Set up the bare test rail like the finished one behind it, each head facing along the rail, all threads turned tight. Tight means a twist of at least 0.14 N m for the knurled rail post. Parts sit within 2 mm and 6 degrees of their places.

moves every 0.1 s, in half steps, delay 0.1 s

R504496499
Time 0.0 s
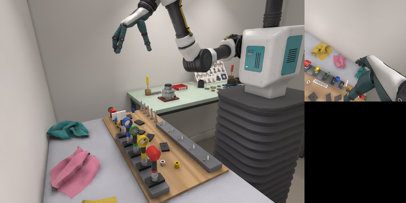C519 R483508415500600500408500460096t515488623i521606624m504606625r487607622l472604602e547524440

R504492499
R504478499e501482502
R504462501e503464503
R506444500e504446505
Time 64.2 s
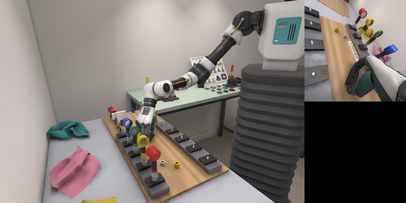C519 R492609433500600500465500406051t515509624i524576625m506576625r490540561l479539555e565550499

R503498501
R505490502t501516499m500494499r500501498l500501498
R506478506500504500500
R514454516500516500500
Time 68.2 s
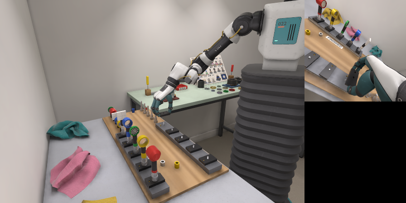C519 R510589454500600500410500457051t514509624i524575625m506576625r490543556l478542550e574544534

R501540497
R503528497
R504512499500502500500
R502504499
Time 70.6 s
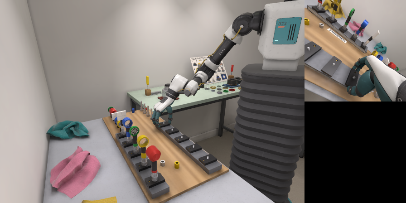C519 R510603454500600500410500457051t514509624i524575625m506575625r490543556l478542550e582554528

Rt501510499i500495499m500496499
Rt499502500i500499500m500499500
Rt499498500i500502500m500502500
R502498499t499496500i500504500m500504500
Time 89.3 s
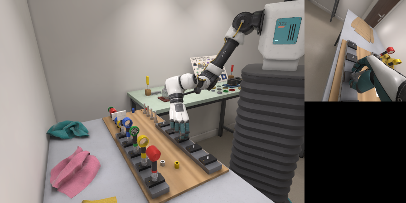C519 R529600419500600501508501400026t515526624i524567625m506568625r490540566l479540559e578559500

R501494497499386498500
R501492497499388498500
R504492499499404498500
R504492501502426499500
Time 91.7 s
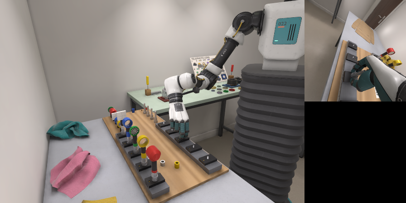C519 R529599419500600501501501400014t514532624i524561625m506561625r490540560l479540554e577558500

R501498497500612500500
R501498497501612502500r500501498l500501498
R502498499501614502500
R502498499501610502500
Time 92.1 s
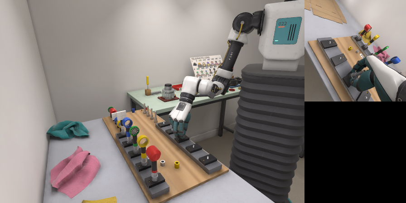C519 R529599419501600499430500428014t514532624i523561625m506560625r490540558l479540552e595566496

R502498499503588501500
R502496499503562501500r499502499l500501499
R500498500503546501500
R500498500502542499500
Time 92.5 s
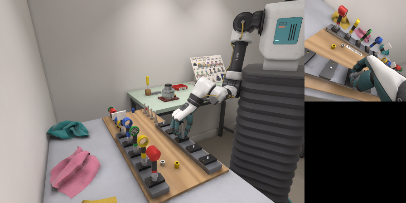C519 R529599419500600499403500476014t515532624i523561625m506560625r490541556l478541551e606568483

R502498499502542499500
R502498499502546499500
R502498499500574500500
R500498500500604500500
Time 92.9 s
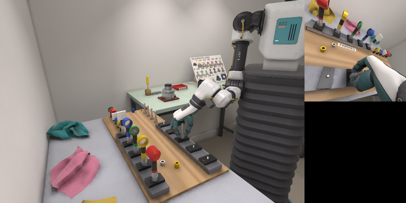C519 R529599419500600500400500507014t515531624i523561625m506560625r490542556l478542551e608566476

R502498499500622500500
R502498499502622499500
R503496501502604499500
R501496502502576499500
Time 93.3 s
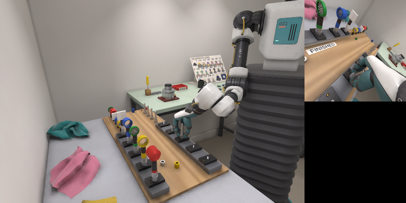C519 R529599419500600500436500577014t514531624i523560625m506560625r490542556l478542551e601560460

R503496501500542500500
hold
hold
hold
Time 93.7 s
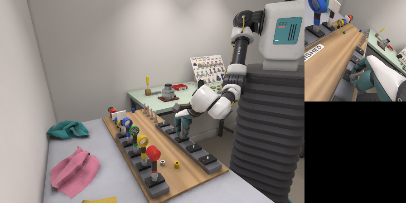C519 R529599419500600500458500591014t514531624i523560625m506560625r490542556l478542551e596554453

R501498502500482500500t501507498i500496499m500498499
R501498502500460500500t499500500i500499500m500499500
R503498501500430500500t500498500i500502500m500502500
R502498499500404500500t500496500i500505500m500505500
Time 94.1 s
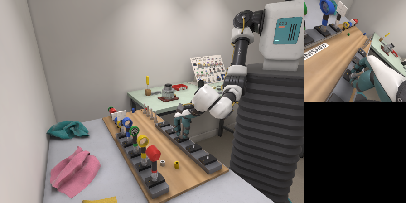C519 R529599419500600500442500582016t514530624i524561626m505560625r490542556l478542551e597556455

R502498499500390500500t500496500i500505500m500506500
R502496499498386501500m500504500
R503496501498386501500t500499500i500503500m500503500r500499502l500499501
R503496501499386503500r500498506l501498505
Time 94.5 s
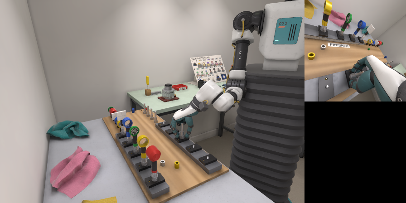C519 R529599419501600500402501521025t514526624i524566626m505566625r490542556l478542551e606564469

R502496499501386502500m501501500l500499504
R501496497500386500500l500500505
R503498497499386498500r500500502l500499504
R504498499497384499500r500500502l501499504
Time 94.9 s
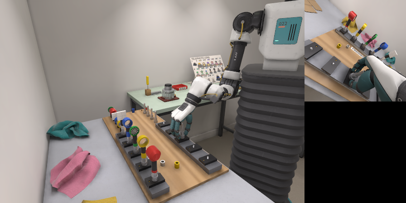C519 R529599419500600501411500454026t514526624i524567626m506567625r490540562l478540555e604568486

R504498499497386499500r500500502
R502496499497386499500t501501500r500500502
R502496499499386498500r500500502
R502496499499386498500r500500502l500500501
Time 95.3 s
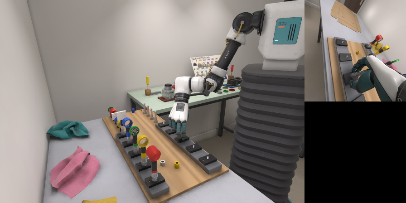C519 R529600419499600500479500402026t515526624i524567626m506567625r490540564l479539559e587563500

R502496499501386497500
R502496499501386497500
R501494497499384498500
R504494499499388496500
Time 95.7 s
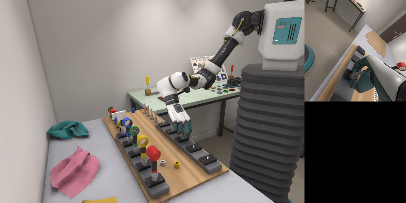C519 R529600419499600501554501416025t515527624i524567626m506567625r490540566l478539560e572555493

R504494499501406497500
R506494500501428497500
R504494501501458497500
hold
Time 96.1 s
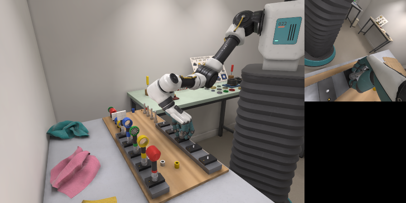C519 R529600419500600500590500457025t515527624i524567626m506567625r490540566l478539560e568548474

hold
R503494501501500502500
hold
R504496501
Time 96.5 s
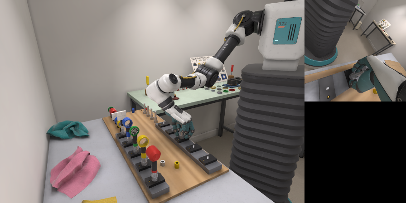C519 R529599419500600500593500464025t515527624i524567626m506567625r490540566l478539560e567547471

hold
hold
R503496501500502500500t500505500i500495500m500496500
R503496501500504500500
R503498501500506500500t500505500i500494500m500496500
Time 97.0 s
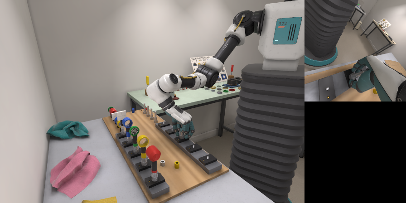C519 R529599419500600500593500463021t515529624i524565626m506565625r490540566l478539560e567547471

R502498499500506500500t500499500i500494500m500496500
R504498499500506500500t500499500i500494500m500496501
R504496501500510500500i500499499m500495500
R503496501500522500500t500506499i499497499m500500499
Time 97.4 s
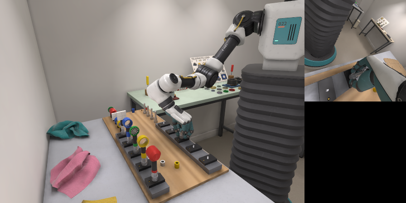C519 R529599419500600500591500459017t515528625i524560626m506561626r490540566l478539560e567547472

R501498502500538500500t501512497i499496498m500499498r500500498l501500498
R501498502501570502500t502516495i499493498m499496497r500500497
R503498501499600503500t502511497i499494498m499496498l501500497
R504496501498614501500i498493498r500500497l501500497
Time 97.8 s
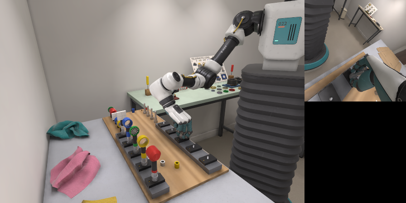C519 R529599419500600501571501430014t514532624i524561626m506561625r490540564l479539558e568551481

R504496499498616501500t502511497i498492497m500495498r500500497
R502498499498614501500t503513496i498491497m500494498l501500498
R502498499498616501500r500500497l500500498
R502496499500616500500t503514496m500495498l500500498
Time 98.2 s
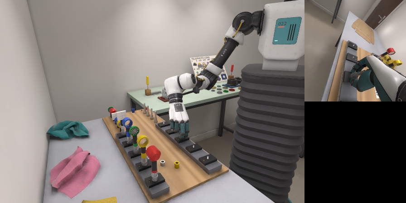C519 R529600419500600500501500400014t514532624i524560625m506561624r490540561l479539555e578558500

R502496499500612500500r500501497l500500498
R501498497501610502500
R502498499501612502500r500501498l500501498
R502498499503616501500
